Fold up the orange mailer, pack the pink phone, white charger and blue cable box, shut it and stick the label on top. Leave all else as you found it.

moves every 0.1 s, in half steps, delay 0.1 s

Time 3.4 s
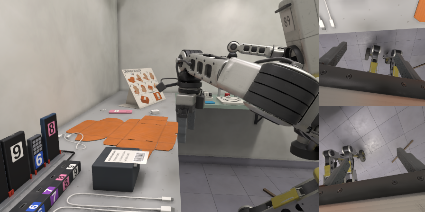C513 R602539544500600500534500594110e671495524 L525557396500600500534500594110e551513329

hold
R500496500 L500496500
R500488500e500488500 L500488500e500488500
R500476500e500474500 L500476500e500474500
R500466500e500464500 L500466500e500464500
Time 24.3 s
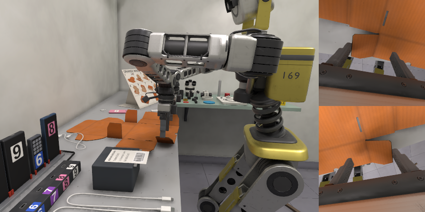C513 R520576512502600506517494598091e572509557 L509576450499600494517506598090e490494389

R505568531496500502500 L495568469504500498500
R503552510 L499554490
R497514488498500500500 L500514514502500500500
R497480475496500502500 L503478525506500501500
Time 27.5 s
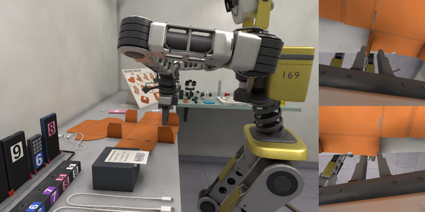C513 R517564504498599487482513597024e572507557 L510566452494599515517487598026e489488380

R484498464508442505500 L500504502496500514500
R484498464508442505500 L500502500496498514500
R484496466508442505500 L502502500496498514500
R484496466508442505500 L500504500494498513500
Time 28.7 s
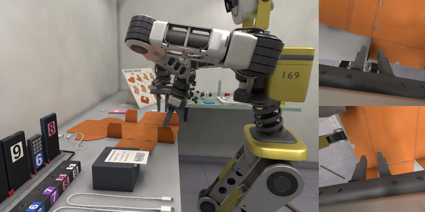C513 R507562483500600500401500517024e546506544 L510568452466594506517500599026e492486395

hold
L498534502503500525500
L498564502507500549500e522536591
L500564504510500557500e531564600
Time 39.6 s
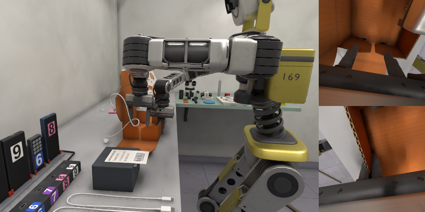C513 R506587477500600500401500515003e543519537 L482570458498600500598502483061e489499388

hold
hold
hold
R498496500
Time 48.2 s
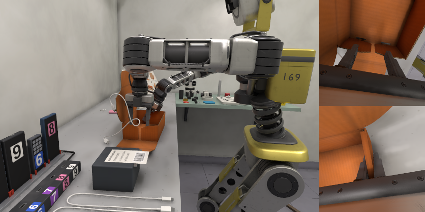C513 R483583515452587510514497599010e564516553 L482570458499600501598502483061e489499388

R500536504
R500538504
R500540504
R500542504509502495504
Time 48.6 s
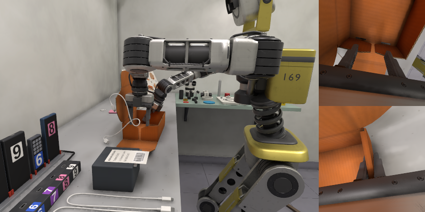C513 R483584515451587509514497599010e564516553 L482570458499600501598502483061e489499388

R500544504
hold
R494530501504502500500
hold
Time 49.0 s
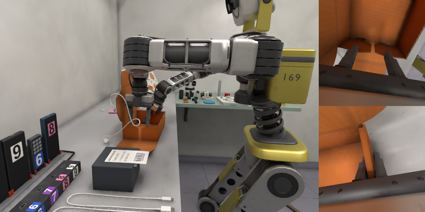C513 R484586515454588512514494599014e563517552 L482570458499600501598501483061e489499388

hold
R494526501
R494518501e492502495
R494508501
R494506501
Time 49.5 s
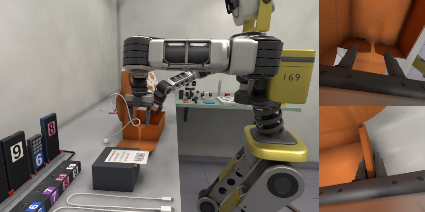C513 R484586515454588512514494599014e562516552 L482570458499600501598501483061e489499388

hold
hold
L508488499
L518462498500502498467
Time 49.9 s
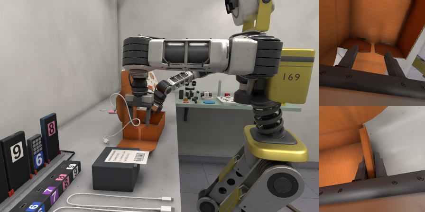C513 R484585515454588512514494599014e562516552 L483570457499600500598501483061e489498387

L528452497508514505500
L537464492515530512500
L531476493522542521500
L522482498523548525500
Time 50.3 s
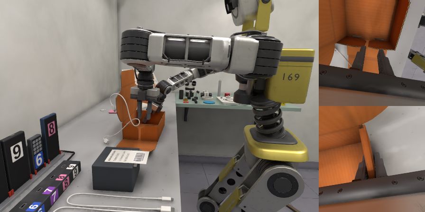C513 R483585515454588513514493599014e562516552 L490562456494599509594509468028e489494379

L520484498523550529500e503486452
L519484496521550532500e505484454
L517484494518550534500
L515484492518548536500
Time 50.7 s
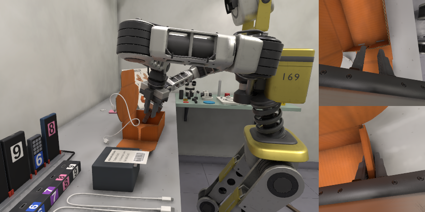C513 R483585515453588513514493599014e562516552 L494558455478593531570537439028e490491369

L511484487516546540500
L508482485513544544500
L502484480511542545500
L496486477509540547500
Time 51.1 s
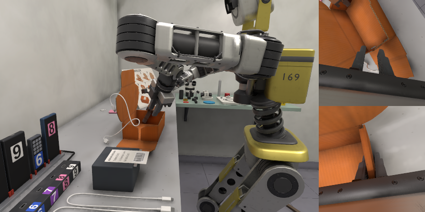C513 R483585515453588513514493599014e562516552 L497553452465579551530561427028e493492357

L486490482509536549500
L477494485508534553500
L473496485506532555500
L472496483506530557500
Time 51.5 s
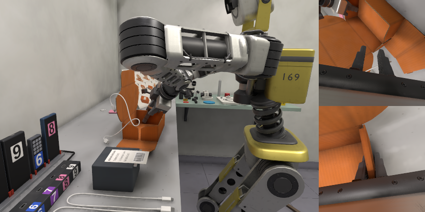C513 R483585515453588513514493599014e562516552 L494551448454559566484568428028e497497345

Re498504498 L478494478504526559500e530530449
L483490472504522559500e536530450
L489480473503518561500e535526452
L491476473501516563500
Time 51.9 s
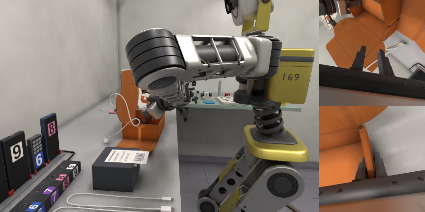C513 R483585515453588513514493599014e562516552 L489549442447535577443553437028e505504334

L484478482501512563500
L471486491501510561500
L450492501501506546500
L435496503501502528500
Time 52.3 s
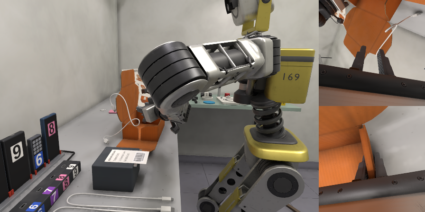C513 R483585515453588513514493599014e562516552 L485546439444509582421521443028e508508330

L455496503500502514500
hold
L498498502
hold
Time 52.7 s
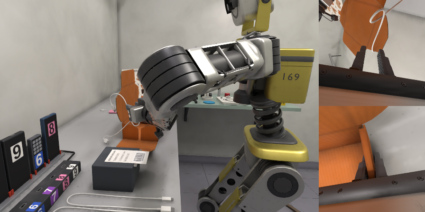C513 R483585515453588513514493599014e562516552 L477545439444504583418514444028e508508330

L498500502505498494497
L498500500519498472500e500500500
L498500500536498446497
L498498502545496435497
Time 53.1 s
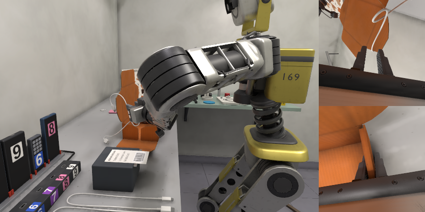C513 R483585515453588513514493599014e562516552 L477545439444504583422531446024e508509330

L498496502548496433497
L498494502546498433500
L498494502546498431500e506506497
L496494504546496431500
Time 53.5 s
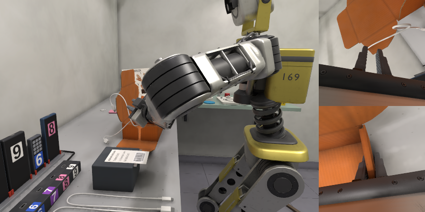C513 R483585515453588513514493599014e562516552 L477543439444503583453581465021e510512328

L496492504546498433500
L496494504548498433500
L496494504548496433500
L495496506546496433500e502508500
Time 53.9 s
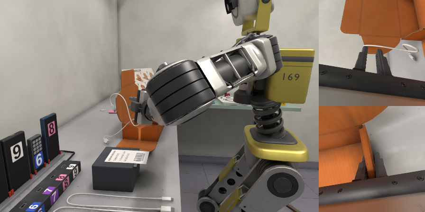C513 R483585515453588513514493599014e562516552 L476542440444503583503600498021e512515328

L495498506546498433500
L493498507546498433500
L493502505546496433500
L493504507546496433500
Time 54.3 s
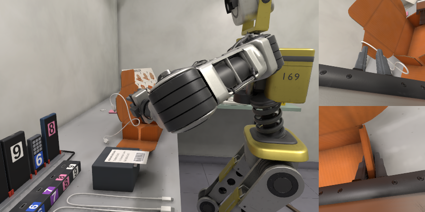C513 R483585515453588513514493599014e562516552 L475541441444503582551580531021e513518328

L495506508546498433500e504518504
L493510507548498433500e503520506
L493514509548496433500
L493516509546498433500
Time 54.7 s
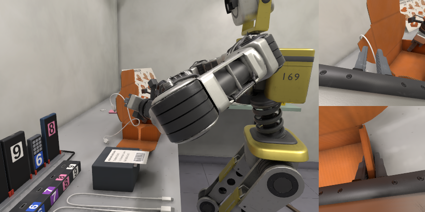C513 R483585515453588513514493599014e562516552 L474543443443503582579530553021e514523329

L491516511543498436500
L481512524526498461500
L476504536
L483500526500500498500
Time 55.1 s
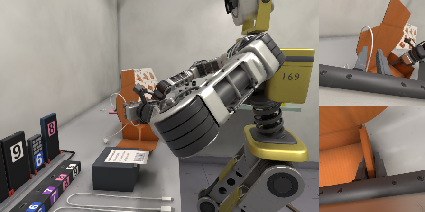C513 R483585515453588513514493599014e562516552 L471545447443503582581486556021e513529333

R498510500502500500497 L493502509500500500497
hold
L500502500500500500497
hold
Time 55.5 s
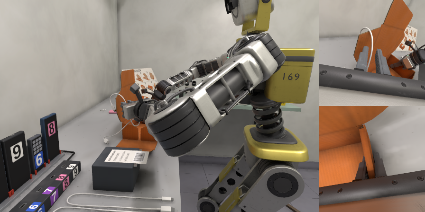C513 R483585515453588513514493599013e562516552 L469545449444503582581486556014e512529334

L498502500498500500497
hold
L498500500500500500497
hold
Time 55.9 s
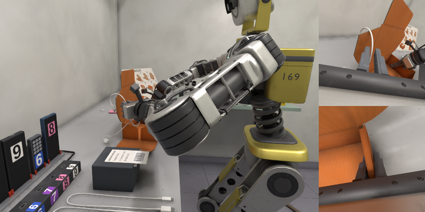C513 R483585515454588512514493599013e562516552 L469545449444504582581486556007e512529334

L500500500500500500497
hold
L498500500
R498506502 L497488490e499484490
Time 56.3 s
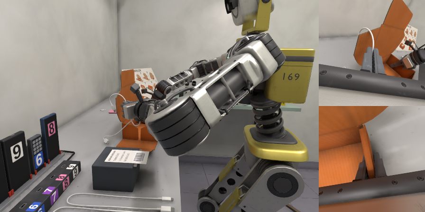C513 R483585515454588512514493599013e562516552 L469545449444503582581486556002e512529334

R500502502502502500500 L495476475e504472478
R505502507502506500500 L492474459e518470464
R513502513502510502497 L490476447e529470457
R520502518502514502500 L483482456
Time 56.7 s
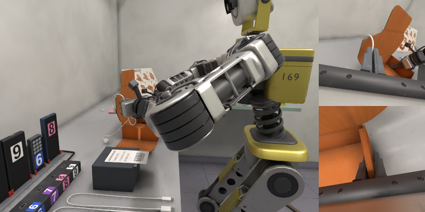C513 R484585516454588513517494598013e563516552 L468541442443504582581486556002e516522327

R524502521504518500500 L475490473
R524502523504520500500 L481496488
R524502523504518502500
R522502521506516501500 L500500500
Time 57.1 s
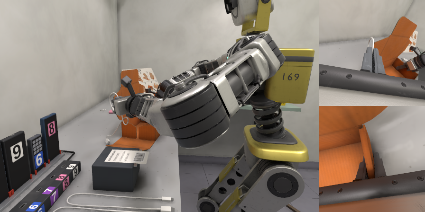C513 R489585519456588518529495596012e567516554 L464538437444503583582486556002e517521325

R516504516506514501504
R509506509
R503510506
R502510502504502500500
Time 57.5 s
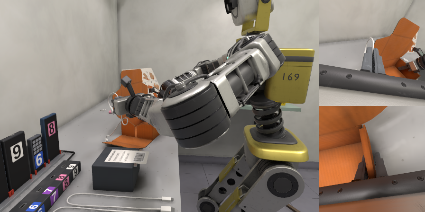C513 R492585522457588522536494593016e568516554 L464538437444503582581486556002e517521325

R502510502502502500500
hold
hold
hold
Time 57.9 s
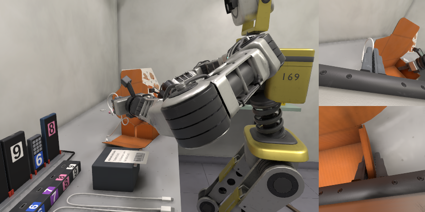C513 R492585522457588523536493593016e568516554 L464538437444503582581486556002e517521325

hold
hold
hold
hold
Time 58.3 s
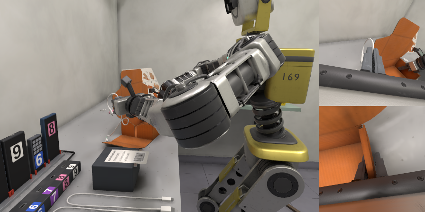C513 R492585522457588523536493593016e568516554 L464538437444503582581486556002e517521325

hold
L475472511496498504500
L451448523489496509500
L440452530476492517500
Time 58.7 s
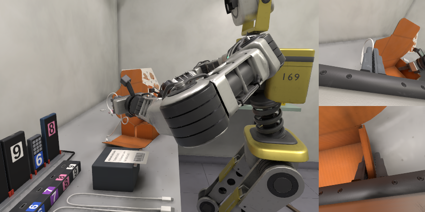C513 R492585522457588523536493593016e568516554 L461534438443504582581489557002e513517327

L436470529465488524500
L432482531459486530500e442430556
L430492531455486529500
L430498531455488527500
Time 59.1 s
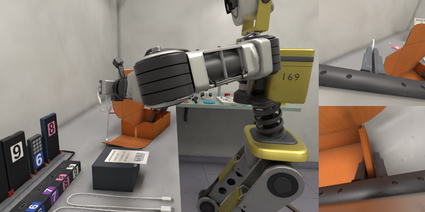C513 R492585522457588523536493593016e568516554 L447528445434513574575521563002e501503339

L430502533453490525500
L430506533453490523500
L432506533451492523500
L432508533449494521500e478440592
